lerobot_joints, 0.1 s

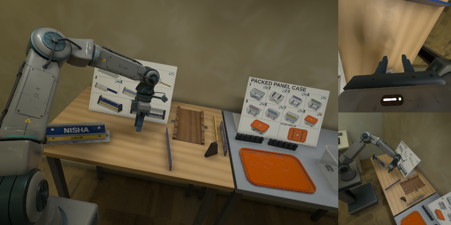R joints -19 55 -61 92 40 79 18, 520 -161 935, -30 8 -95, -90 -36 25, 40. Torso joints 520. Camera -141 -299 1496, 82 2 -57, 12 -98 14
{"j1.pos": -18.8, "j2.pos": 54.8, "j3.pos": -60.5, "j4.pos": 92.1, "j5.pos": 39.8, "j6.pos": 79.2, "j7.pos": 18.1, "grip.pos": 36, "t1.pos": 520.4}

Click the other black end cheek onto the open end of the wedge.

{"j1.pos": -15.6, "j2.pos": 54.1, "j3.pos": -61.4, "j4.pos": 92.5, "j5.pos": 39.1, "j6.pos": 71.8, "j7.pos": 12.0, "grip.pos": 36, "t1.pos": 521.0}
